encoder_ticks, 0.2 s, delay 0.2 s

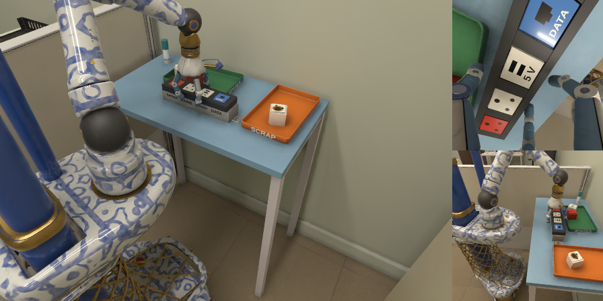R joints -71 35 -71 116 40 60 153, 433 106 936, -3 1 -100, -99 -12 3, 96, tips 0 -84 144, 39 25 146, -30 21 147. Torso joints 506. Base. Camera -185 -598 1527, 55 49 -67, 66 -75 0
1245,2451,1242,3366,2502,2732,3787,96,0,-84,144,39,25,146,-30,21,147,506,0,0,2048

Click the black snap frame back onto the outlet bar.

1238,2463,1229,3366,2516,2740,3776,117,0,-92,142,47,28,146,-47,28,146,506,0,0,2048
